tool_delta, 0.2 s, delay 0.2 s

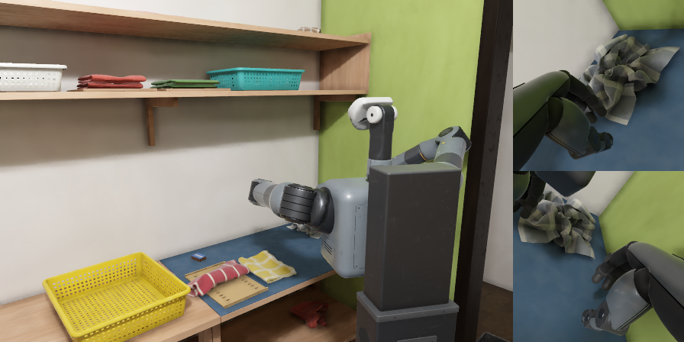R 445 564 1571, -1 100 6, -13 -6 99, 40, tips 17 18 123, 26 74 124, 6 75 124, -15 76 121. L 266 590 1603, -2 100 5, 25 6 -97, 24, tips 17 -26 124, 25 -67 125, 6 -67 125, -14 -67 121. Base. Camera 663, 0 20 98, 100 2 0

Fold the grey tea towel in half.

R500500500500500500501t500500500i500500500m500499500r500500500 L505497505498500495516t500508500i501492500m500492500r499492500 B500500500
